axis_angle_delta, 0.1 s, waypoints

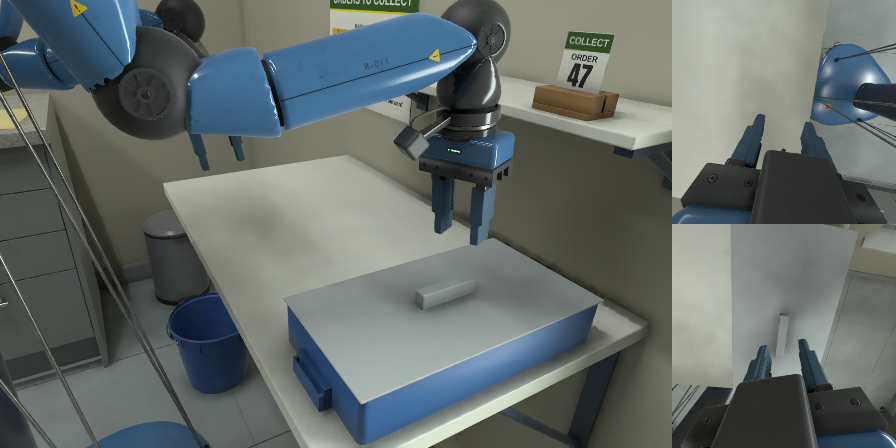R 589 -225 1000, 9 1 -100, 50 -87 4, 39. L 322 117 1004, 18 -18 -97, -98 -12 -16, 50. Base. Camera 286 -679 1257, 26 86 -44, 96 -29 1

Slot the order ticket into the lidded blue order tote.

right position: 0.4 0.0 2.0; rotation: -0.09 -0.30 0.95 6.3
left position: 0.0 0.1 0.0
base: 0.1 0.0 0.0
